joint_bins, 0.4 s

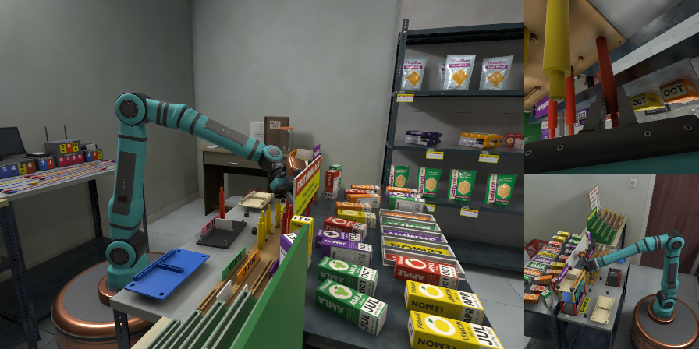R joints -54 4 110 -51 45 81, 582 505 100, 72 5 -69, -8 100 0, 17. Base. Camera 1304 -169 458, -79 56 -24, 57 82 1

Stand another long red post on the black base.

128 126 126 131 130 123 0 128 128 128
